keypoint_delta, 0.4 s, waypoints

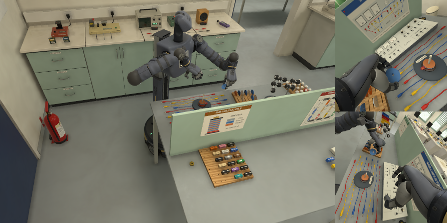R 204 889 1238, 1 99 11, 99 0 -13, 40, tips 15 9 116, 15 85 117, 7 43 74, -10 40 66, -22 39 60. L 477 1047 1367, -17 99 3, -5 -4 100, 29, tips 15 -16 124, 15 -76 125, 6 -44 64, -10 -42 57, -22 -42 52. Base. Camera 1238, 2 70 71, 100 -3 0

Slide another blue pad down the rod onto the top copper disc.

R500500500496500501505500500t500500500i500501501m500500500r500500500l500500500 L427538477402461484396458513t500493499i501507499m500500501r500500500l500500500
